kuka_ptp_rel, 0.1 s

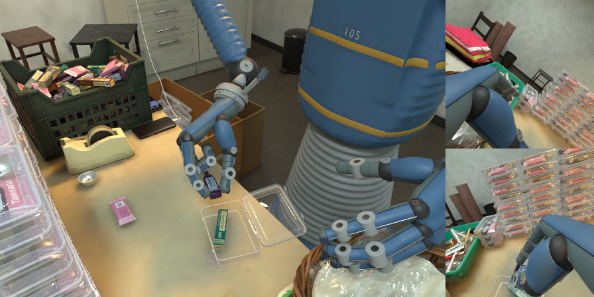R joints 101 13 48 107 13 50 -4, 700 112 142, 21 67 -71, 96 -28 2, 8, tips 25 53 197, 29 102 200, 11 71 101, -18 68 90. L joints 143 46 -18 131 -53 55 60, 604 377 262, 50 -77 -40, -83 -56 4, 154, tips 26 17 196, 37 -167 199, 7 -168 200, -22 -169 194. Torso joints 253. Camera 1022 617 703, -45 -66 -60, -82 57 0

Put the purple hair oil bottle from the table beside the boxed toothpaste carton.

R: PTP_REL {A1 -1.70, A2 -2.19, A3 1.73, A4 -0.94, A5 1.57, A6 4.91, A7 1.97}
R: GRIP(0.0)
